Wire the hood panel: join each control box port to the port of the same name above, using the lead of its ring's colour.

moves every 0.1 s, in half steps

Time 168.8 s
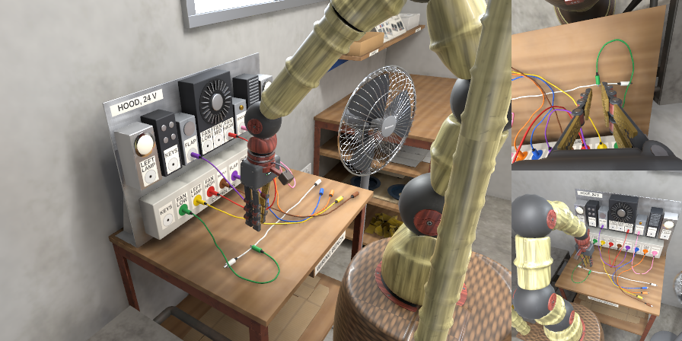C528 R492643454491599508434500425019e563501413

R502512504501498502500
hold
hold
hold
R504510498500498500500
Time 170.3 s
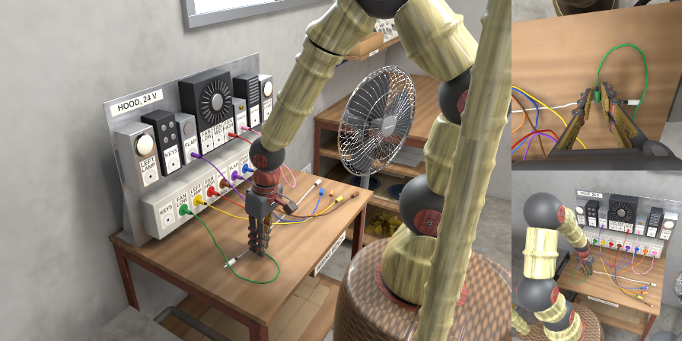C528 R494662452491599508438500422019e551507419

R504510500
hold
hold
hold
R503502501500500500481
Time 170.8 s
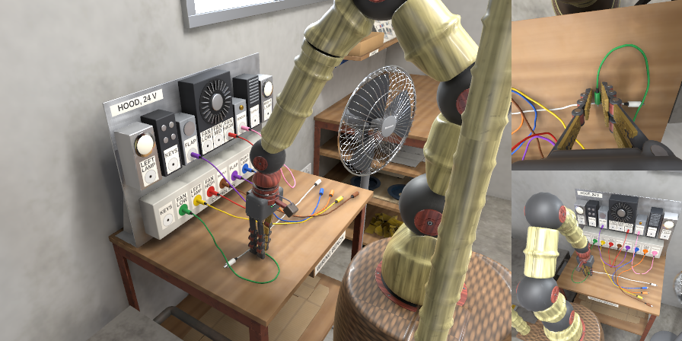C528 R494663452491599507438500422019e550508420

hold
hold
hold
hold
R504502500
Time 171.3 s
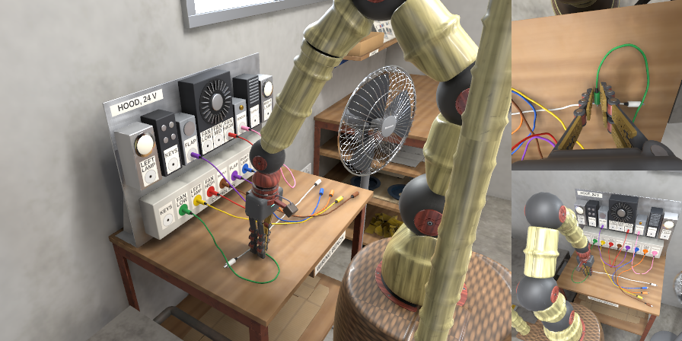C528 R493664452491599507438500422013e550508420

hold
hold
hold
hold
hold
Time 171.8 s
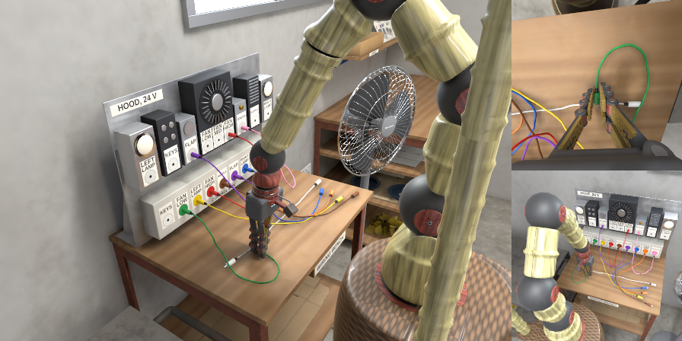C528 R493664452491599507438500422011e550508420

hold
R504482500
R503458503
R500424511501500502500
R499402518501498502500
